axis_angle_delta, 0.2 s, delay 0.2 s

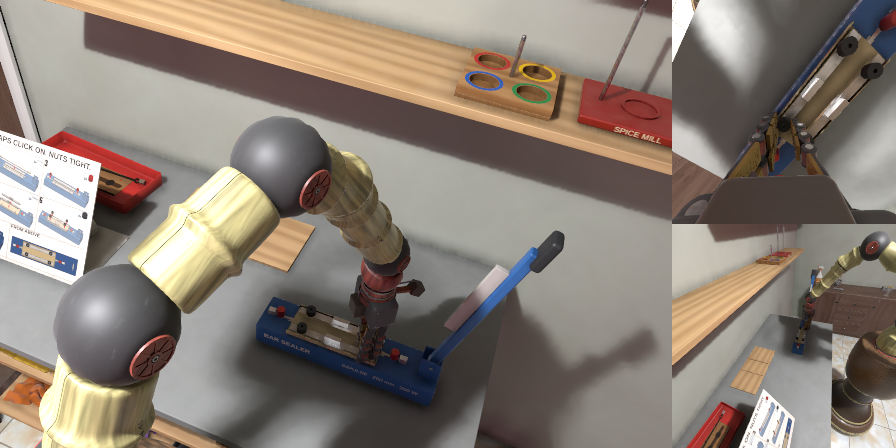R 575 -157 97, 0 0 -100, 72 69 0, 20. Base. Camera -122 -318 1081, 69 26 -68, 43 -90 9

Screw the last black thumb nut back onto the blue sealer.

position: 0.0 0.0 0.0; rotation: 0.00 0.00 -1.00 12.6; gripper: 0.9
base: 0.0 0.0 0.0
